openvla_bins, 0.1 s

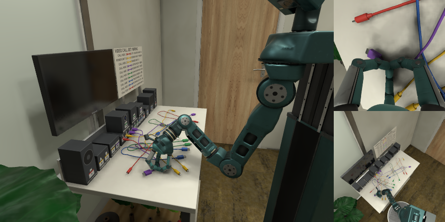R -49 260 827, -29 94 16, 80 15 58, 0, tips 0 -7 135, 7 4 138, -7 4 137. Base. Camera 535, -1 -94 -35

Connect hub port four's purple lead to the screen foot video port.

128 128 128 128 128 128 4 128 128 128 128 128 128 127 128 129 128 128 128
